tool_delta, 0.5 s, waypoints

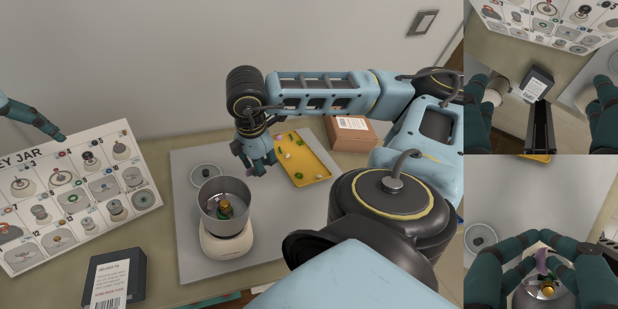R 63 414 362, 18 97 15, 57 2 -82, 0, tips 18 -8 130, 19 5 131, -19 13 131, -19 -13 131. L -381 279 279, 0 100 0, 69 0 72, 112, tips 19 66 131, 19 -66 131, -19 -66 131, -19 66 131. Base. Head -46 46. Camera 660, 0 72 69, 100 0 0

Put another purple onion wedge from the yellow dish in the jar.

R386524500494496514500t500501499i500497498m500495498r500505498 L501500500500500500500 B500500500
